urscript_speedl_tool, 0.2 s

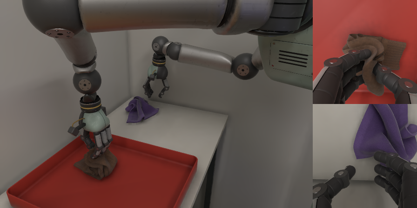R -3 464 1099, -9 99 8, -97 -11 21, 30, tips 0 -25 145, 23 23 147, 0 23 146, -23 23 147. L -185 474 658, 3 100 -2, -87 4 49, 5, tips 0 17 145, 23 1 145, 0 -5 148, -23 2 145. Base. Camera 1357, 0 43 90, 100 0 0

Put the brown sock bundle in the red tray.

speedl(in_tool([0.000, 0.000, 0.000, 0.00, 0.00, 0.00]), a=5) # right
rq_move(194) # right
set_thumb([0.000, 0.000, 0.000]) # right
set_index([0.000, 0.000, 0.000]) # right
set_middle([0.000, 0.000, 0.000]) # right
set_ring([0.000, 0.000, 0.000]) # right
speedl(in_tool([-0.008, 0.077, 0.054, 0.02, 0.02, 0.63]), a=5) # left
rq_move(255) # left
set_thumb([0.000, 0.000, 0.000]) # left
set_index([0.000, 0.000, 0.000]) # left
set_middle([0.000, 0.000, 0.000]) # left
set_ring([0.000, 0.000, 0.000]) # left
set_base([0.000, 0.000, 0.00])
